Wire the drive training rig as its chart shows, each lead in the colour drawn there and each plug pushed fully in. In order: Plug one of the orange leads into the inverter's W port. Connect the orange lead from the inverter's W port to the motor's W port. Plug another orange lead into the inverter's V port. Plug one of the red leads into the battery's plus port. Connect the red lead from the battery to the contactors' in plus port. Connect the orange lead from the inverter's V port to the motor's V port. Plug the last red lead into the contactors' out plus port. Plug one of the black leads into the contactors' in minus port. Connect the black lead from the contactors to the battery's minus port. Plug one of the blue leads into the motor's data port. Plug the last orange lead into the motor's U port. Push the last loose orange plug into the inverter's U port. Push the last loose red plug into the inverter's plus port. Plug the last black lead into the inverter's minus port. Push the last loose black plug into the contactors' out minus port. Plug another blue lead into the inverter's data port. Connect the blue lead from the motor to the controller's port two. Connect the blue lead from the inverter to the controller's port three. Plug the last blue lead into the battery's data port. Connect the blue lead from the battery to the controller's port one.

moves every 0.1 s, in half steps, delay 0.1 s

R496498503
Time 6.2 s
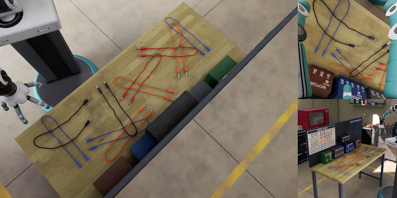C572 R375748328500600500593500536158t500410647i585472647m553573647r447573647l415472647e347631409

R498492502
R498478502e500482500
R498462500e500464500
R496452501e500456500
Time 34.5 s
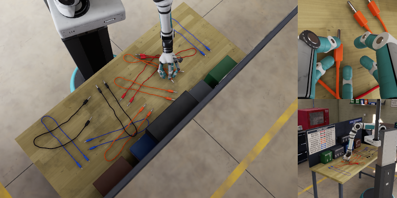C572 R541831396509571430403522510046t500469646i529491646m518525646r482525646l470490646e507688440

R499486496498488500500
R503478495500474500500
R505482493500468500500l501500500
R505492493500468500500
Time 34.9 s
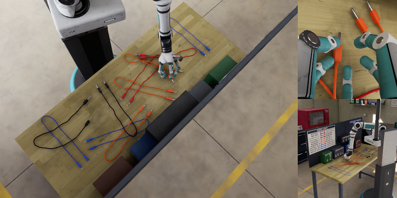C572 R542828396518571431402522497046t500469646i529491646m518525646r482525646l469491647e507685439

R503498495500468500500
R502500498500470500500
R500508498500482500500
R498516500
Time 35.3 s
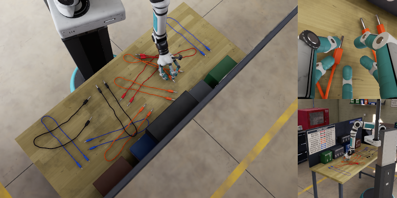C572 R543828395532571437405521476046t500469646i529491646m518525646r482525646l470490647e506683435

R498518500
R498512500
R496506501
hold
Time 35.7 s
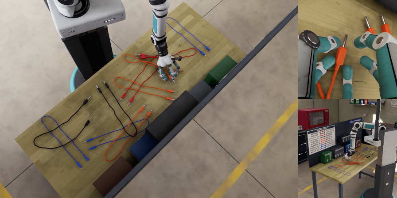C572 R543831395533571437406521475045t500469646i529491646m518525646r483525646l472490646e507686435

R498502498r498501501
hold
Rt500501500i499500500m499499500r498500501l499502500
Rt500504500i495501500m497496500r501497501l503503500
Rt500508500i492502500m495493500r503494501l507504500
Rt500510500i490503500m494492500r504492500l509504500
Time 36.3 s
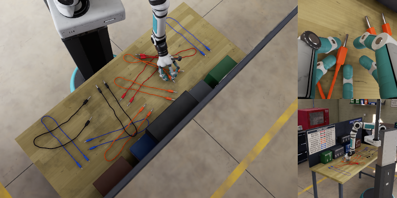C572 R543831395533571437406521475040t500472646i527491647m517523646r485523646l475491646e507686435

Rt500511500i489504500m493491500r505491500l510504500
Rt500511500i489504500m493491500r500499500l500501500
Rt500503499i497501498m498497498r502496498l503502498
Rt500508495i487504492m492489492r509485492l515507492
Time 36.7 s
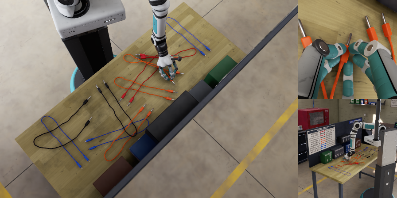C572 R543831395533571437406521475019t500485646i515495647m509513647r488519647l481492647e507686435

Rt500515490i478507484m487481484r516475484l527511484
Rt500520488i473509480m484477480r518471478l531514478
Rt500517489
Ri479507483m486481483
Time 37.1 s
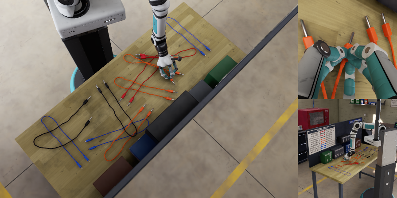C572 R543831395533571437406521475007t500490643i507497642m505508642r496514645l488491645e507686435

Rt500513491i482506486m488483486r511476483l524514482
Rt500509494i487505491m491487490r508481487l518512487
Rr508480487
hold
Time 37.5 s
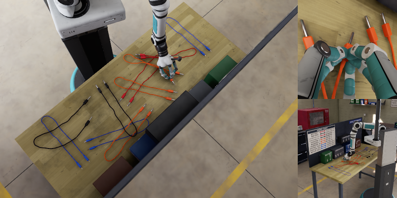C572 R543831395533571437406521475007t500489643i507497642m505508643r496515645l488491645e507686435

Rt500510494i486505490
R498496500
R496486501
R496474499
R493462497500498498500
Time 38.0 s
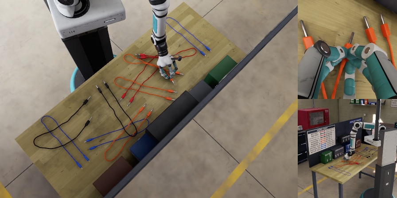C572 R543830395533571437406521475007t500489643i507497642m505508643r496515645l488491645e507685435

R489450494
R481436485498498500500
R470428474498498500500
R455428461498496498500
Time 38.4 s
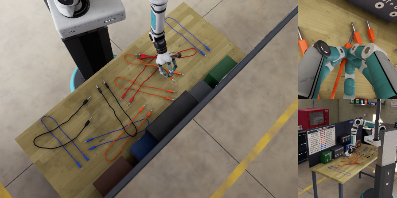C572 R540818392534570437406522473007t500489643i507497642m505508643r496515645l488491645e504675433

R445430450498496498500
R438438441498496498500
R431448438496496499500
R429458432
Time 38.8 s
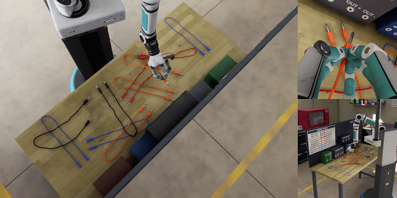C572 R528804380537569438407522470007t500489643i507497642m505508643r496515645l488491645e497660423

R428466430498498498500
R426474429498496498500
R426480427496496499500
R428486426496496499500r509480487
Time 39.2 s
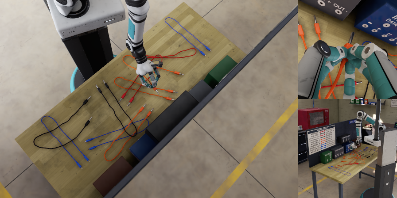C572 R513797365539567437408523467007t500489643i507497642m505508643r496515645l488491645e487653407

R427490424498496498500
R427496422498496498500
R429500422498496498500r509480486
R431506422498496498500
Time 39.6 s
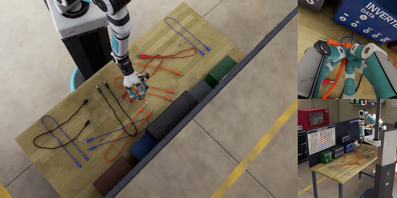C572 R497796348542566438410523463008t500489643i507497642m505508643r496515645l488491645e474652388

R433512422496496499500
R435520421496496499500
R441526420498496498500
R445536420498496498500
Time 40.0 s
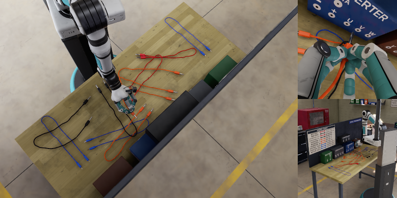C572 R483799330545564437411523460008t500489643i507497642m505508643r496515645l488491645e457656371

R451544419498496498500
R461554421498496498500
R474560427t500512492i483506487m489485487r511478483l521513484
R488562439498498498500t500514491i481507485m487482485r512475481l524514482
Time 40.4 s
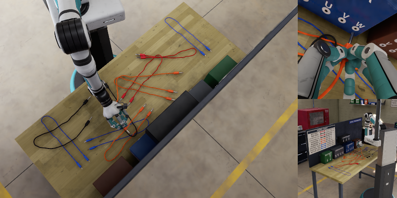C572 R474810312548562438413524457007t500489643i507497642m505508643r496515645l488491645e443668359

R501560453t500516489i478507482m486480482r514473478l526515479
R507548468
R509534480500498500500
R505518493r513474479
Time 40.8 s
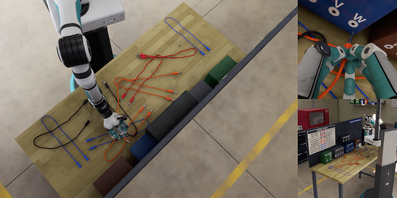C572 R474823302549561438414524456006t500489643i507497642m505507643r496514645l488491645e440682354

Rt500514491i482507486m488483485r512477482l523515482
R498498502t500510494i487505491m491487490r508481487l518513487
hold
Ri486505490
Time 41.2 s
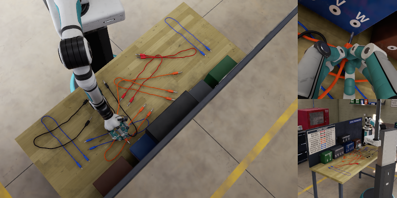C572 R475824301549562438414524455007t500489644i507497643m505508643r496514645l488491645e440685353

hold
hold
R498498502
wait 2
R507498495500498498500
R516500487498498498500
R516500485498498498500
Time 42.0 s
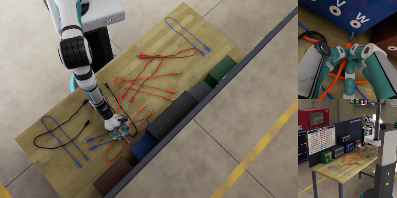C572 R476824301550561439414524455007t500489644i507497643m505508643r496514645l488491645e441685353

R510498488l519513486
R505496493
R503498495
R503498495
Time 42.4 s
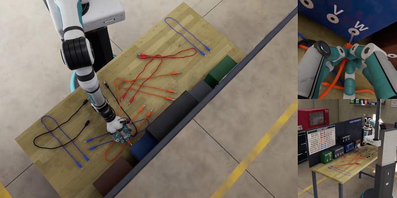C572 R479825298551560439415524454007t500489644i507497643m506508643r496514645l488491645e442686354

R505498493
R509498491
R511498490
R510498488
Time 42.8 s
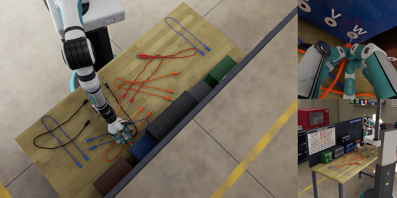C572 R480825296551560439415524454007t500489644i507497643m506508643r496514645l488491645e443687354

R512498486t500511493i485506489m490486489r509479486l520513485
R514498486t500513491i482506486m488484486r511477483l523514482
R514496486t500515489i480507483m487481483r513475480l525515479
R517496481t500516489i479507482m486480482r514474478l526516478
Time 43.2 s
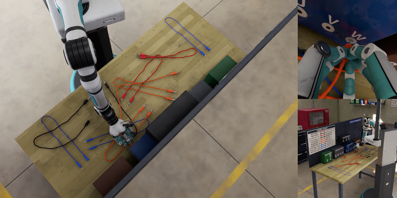C572 R482825294550561439415524454007t500489643i507497642m505508643r495514645l488491645e444687354

R519498479i479507483r514474479
hold
R509496491r513474479l526515478
hold
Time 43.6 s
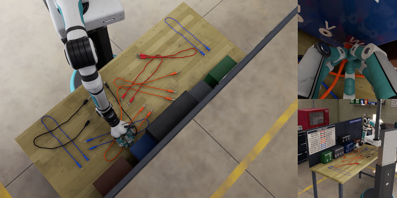C572 R484825292550561439415524454006t500490643i506498642m505508643r496514645l488491645e445688354

hold
R505496493t500512491i483505486m489483485r512478482l523512481
R502496498t500499498i498501496m498496495r503490492l508507492
R500496500t500484503i516495503m509511502r492506500l490500500
R498496502t500480504i522493505m513517504r488512502l483498502
R491494509r487512503l482498503
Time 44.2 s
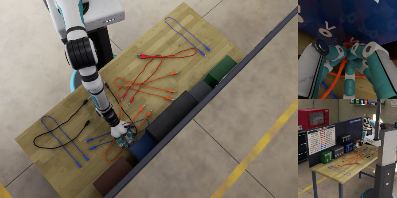C572 R484825292551561439415524454013t500485643i510496642m507509642r495516644l486491644e445688354

R486492514r488509502l487499502
R482488517r495502501l495501501
R481482519r499499500l500501500
R475472524
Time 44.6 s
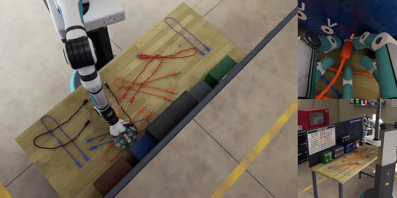C572 R482823294551560439415524454047t500469647i528491647m518525646r481527647l469490647e444686354

R472462529
R474458526
R477462524
R486476514
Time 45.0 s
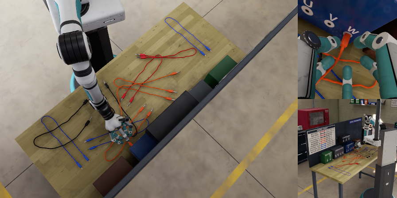C572 R477816300551560438415524454046t500469647i529490647m518525646r481526647l470490647e441678355

hold
hold
hold
R496494513500494500500
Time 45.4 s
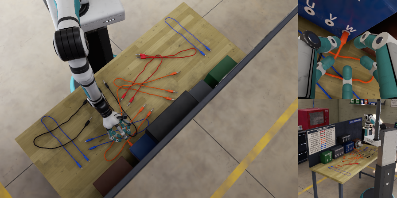C572 R475813301551560439415524454046t500469647i529490647m518525646r481526647l470490647e439675356

R494490527500488500500
R503488544502484502500
R516490560502480502500
R532490572502476502500
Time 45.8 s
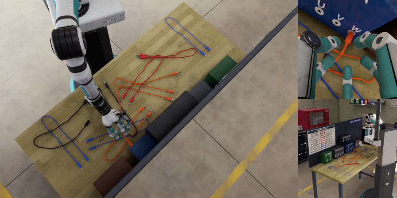C572 R475812307555561443418524447046t500469647i529490647m518525646r481526647l470490647e438672356

R541492579502474502500
R547494582502474502500
R549496581502474502500
R553496581502474502500
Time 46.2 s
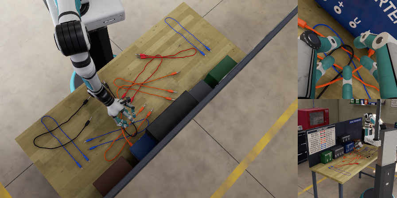C572 R484810324563563455429524434046t500469647i529490647m518525646r481526647l470490647e443669359

R553496581502476502500
R555498580500476502500
R555500578500476502500
R555500576502476502500
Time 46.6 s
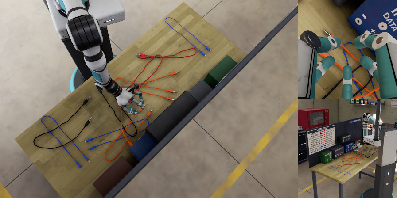C572 R497810342569565468442523422046t500469647i529490647m518525646r481526647l470490647e453668363

R557500576502476500500
R557500578500478500500
R557502578500478502500
R557502576502476502500
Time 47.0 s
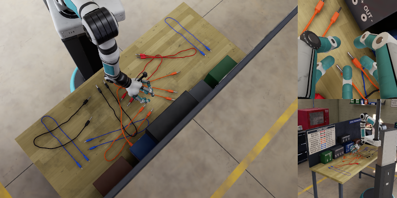C572 R510811360573566481456523413046t500469647i529490647m518525646r481526647l470490647e465668370

R558504574502476502500
R558506574500476502500
R558506574500476502500
R558508574500476502500
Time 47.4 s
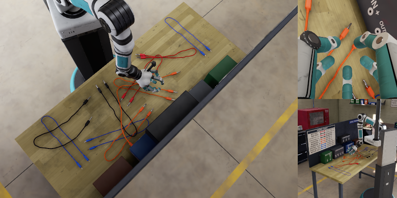C572 R524812377574567495472523407046t500469647i529490647m518525646r481526647l470490647e478668380

R558510574500476502500
R556514574500474502500
R556516570500474502500
R548520559500476502500
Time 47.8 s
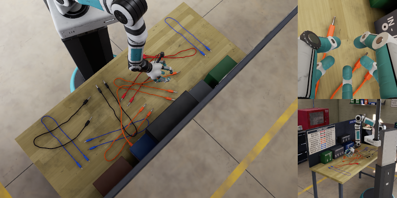C572 R537815393572569508490522403046t500469647i529490647m518525646r481526647l470490647e488670391

R538522547500476502500
R525522530500480502500
R513520516498486502500
R503510508500492500500
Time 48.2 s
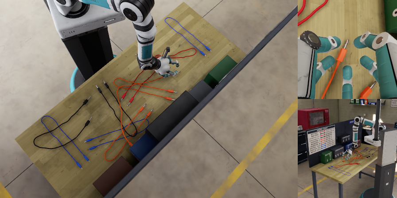C572 R547820404568570521506522403046t500469647i529490647m518525646r481526647l470490647e493675397

hold
R496498501500500500500
hold
R500498500
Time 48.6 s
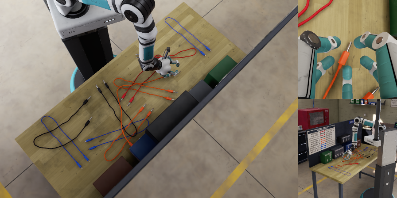C572 R547822405567571523510522403046t500469647i529490647m518525646r481526647l470490647e494676397

R507504495500504500500
R512514488500506500500
R514522488498508500500
R511526490498508500500
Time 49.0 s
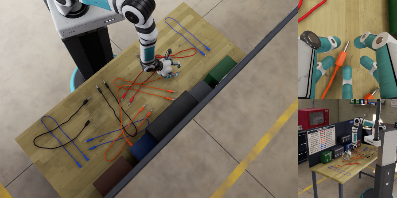C572 R549824403567571521506522403046t500469647i529490647m518525646r481526647l470490647e495678397

R503524495
R500520498
R498516500
R498512500
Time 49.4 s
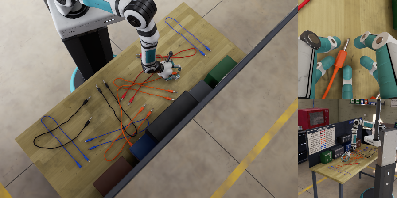C572 R551830402568571518504522402046t500469647i529490647m518525646r481526647l470490647e496684397

hold
hold
Rt500502500i498501500m499499500r499499501l500501501
Rt500505500i495502500m497496500r501497501l503502501
Rt500509500i492503500m495494501r503494501l506503501
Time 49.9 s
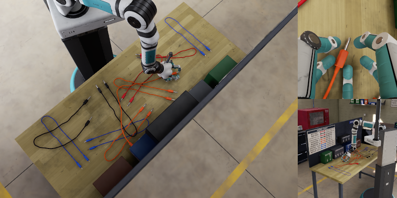C572 R551831402568571518504521402043t500470647i528491647m518524646r484524646l473490646e496685397

Rt500510500i490503500m494492500r505492500l509504500
Rt500511500i489503500m493491500r506491500l510504500
Rt500511500i489504500m493490500r505492500l509503500
Rt500506499i494502499m497495499r498500499l499501499
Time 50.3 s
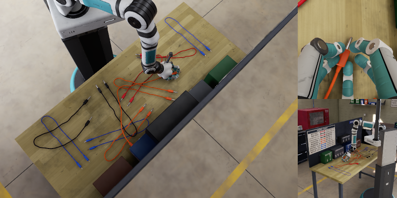C572 R551831402568571518504522402022t500483647i517494647m511516647r489518648l481492648e496686397

Rt500504499i495502499m497495499
R498498500t500503498i495502497m497496497r504491496l508505496
Rt500509494i486504491m491488491r511482491l520508490
Rt500516490i477507483m486481484r517474483l529511483
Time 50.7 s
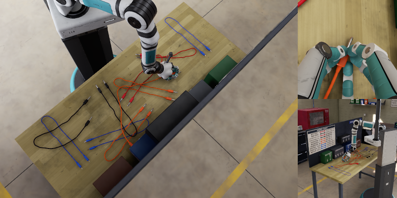C572 R551831402568571518504522402012t500489645i511497646m507510646r490517647l483492647e496686397

Rt500519487i473509478m485477479r516471477l530515477
Rt500516490i477507482m487481483r513475481l525514481
Rt500510493i483505487m490486488r509480486l519513486
hold
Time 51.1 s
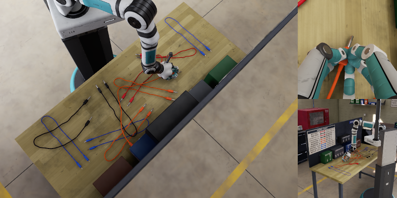C572 R551831402568571518504522402005t500492644i508498644m505508644r495514645l488491645e496686397

hold
R496486501500502498500i483505488
R494474499
R491460495500504500500
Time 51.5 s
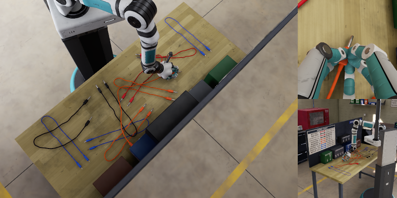C572 R551830402568571518503521402005t500492643i509498644m505508644r495514645l488491645e496685397

R486450490502508500500
R477442481502512498500
R463436471500514498500
R449434457500514498500
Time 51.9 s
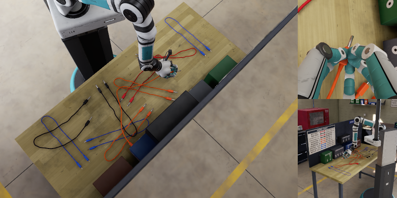C572 R547819398570570513496522403005t500492643i509498644m505508644r495514645l488491645e493675396

R439438445499516496500t500512493i481506486m490485487r510479485l521513485
R434448440499518496500t500514491i478506484m488482485r512476483l524514482
R431454436500518498500t500516489i476507481m486480482r513474480l526515479
R429462434500518498500t500516488i475508479m486479480r514473478l527516477
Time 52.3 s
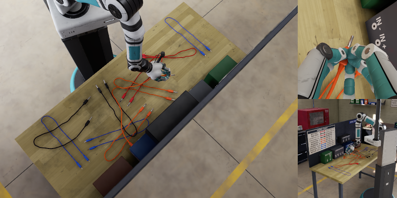C572 R534806386573569504484522404005t500492644i508498644m505507644r496514645l488491646e483662389

R427468433500518498500t500514490i477507483m487481483r512475481l525515481
R426472431500518498500t500516488i475507480m486479480r514473478l527515478
R426476429499518496500t500511493i481505487m489484487r510478485l521513485
R424480429500516498500t500510494i483505488m490486488r509480486l519512486
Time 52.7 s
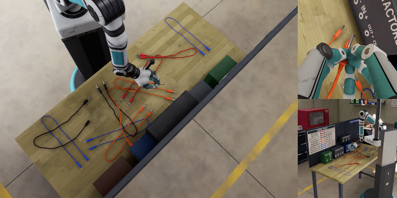C572 R518799370574567494472522407005t500492643i508498644m505507644r496514645l488491646e469656380

R426482429500516498500
R426486429500518498500
R426490429500518498500
R426492427500516498500
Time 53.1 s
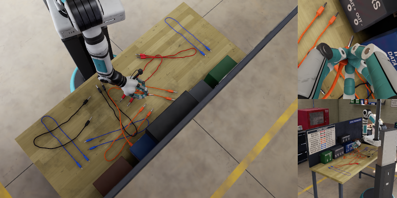C572 R502796353573566484460523411005t500492644i509498644m505507644r496514645l488491646e453653372

R425494425500516498500
R427496424498518498500
R428500426498518498500
R429502424500518498500
